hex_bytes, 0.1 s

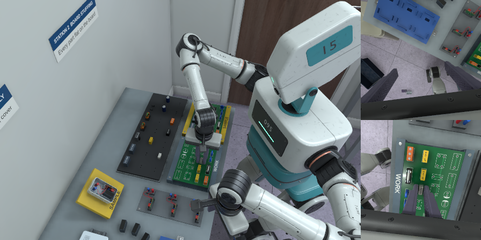R 87 1013 666, 0 100 0, -97 0 26, 16. L 121 850 319, 0 100 0, -34 0 94, 128. Base. Camera 1040, 0 75 66, 100 0 0

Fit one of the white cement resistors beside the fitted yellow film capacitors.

7FF8007EE800800800D03800800800800800800000800800800
